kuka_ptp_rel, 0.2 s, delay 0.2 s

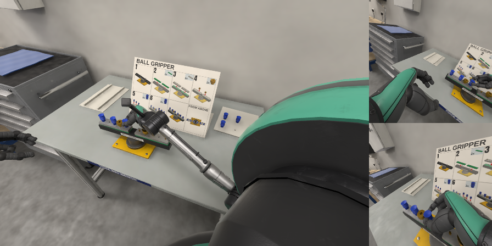R joints 6 13 -7 108 -1 -51 77, 571 -195 123, 57 51 -65, 69 -72 5, 7, tips 18 31 124, 16 60 126, 7 45 63, -10 43 55, -22 42 50. L joints 35 13 -6 78 61 -73 12, 587 93 184, -15 -75 -64, -98 20 0, 40, tips 15 -19 124, 24 -75 125, 7 -74 125, -10 -40 66, -22 -39 59. Torso joints 366. Base. Head -42 43. Camera 72 -55 568, 53 -49 -70, -67 -74 2

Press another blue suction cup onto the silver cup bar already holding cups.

R: GRIP(0.0)
L: GRIP(40.4)
